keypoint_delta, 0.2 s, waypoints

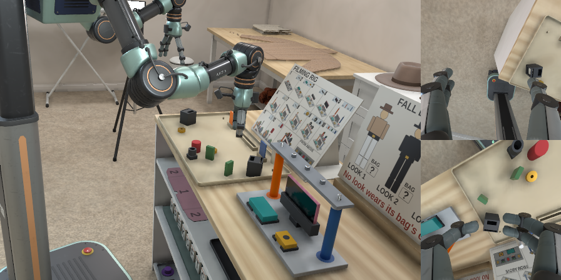R 125 506 1191, 0 100 -1, 5 1 100, 37, tips 0 -28 129, 12 26 131, -12 26 131. L -122 426 1743, 0 100 0, 61 0 -80, 126, tips 0 75 145, 12 -74 147, -12 -74 147. Base. Camera 643, 3 41 91, 100 -8 0

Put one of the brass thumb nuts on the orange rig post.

R472523552513499502486499500t500500500i500500500m500500500 L500500500500500500500500500 B500500500
